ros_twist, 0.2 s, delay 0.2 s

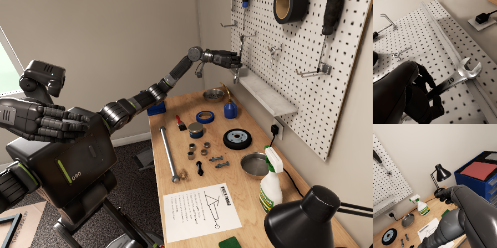R 284 -52 563, 10 82 -56, 99 -12 1, 96, tips 15 -12 123, 21 106 124, 4 106 125, -13 107 122, -28 104 102. L 348 773 385, 55 79 -26, -82 57 -2, 8, tips 18 -30 107, 18 -62 109, 7 -44 67, -10 -41 58, -21 -41 53. Camera 795 -272 821, -52 65 -56, 83 55 -13

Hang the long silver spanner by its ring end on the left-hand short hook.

right_twist: {linear: {x: 0.000, y: 0.000, z: 0.000}, angular: {x: 0.00, y: 0.00, z: 0.00}}
right_gripper: {position: 0.096}
right_thumb: {thumb_x: 0.000, thumb_y: 0.000, thumb_z: 0.000}
right_index: {index_x: 0.000, index_y: 0.000, index_z: 0.000}
right_middle: {middle_x: 0.000, middle_y: 0.000, middle_z: 0.000}
right_ring: {ring_x: 0.000, ring_y: 0.000, ring_z: 0.000}
right_little: {little_x: 0.000, little_y: 0.000, little_z: 0.000}
left_twist: {linear: {x: -0.003, y: 0.001, z: -0.003}, angular: {x: 0.00, y: 0.00, z: 0.00}}
left_gripper: {position: 0.017}
left_thumb: {thumb_x: -0.003, thumb_y: 0.014, thumb_z: -0.005}
left_index: {index_x: -0.003, index_y: -0.021, index_z: -0.002}
left_middle: {middle_x: 0.000, middle_y: 0.002, middle_z: 0.019}
left_ring: {ring_x: 0.002, ring_y: 0.001, ring_z: 0.015}
left_little: {little_x: -0.003, little_y: 0.000, little_z: 0.009}
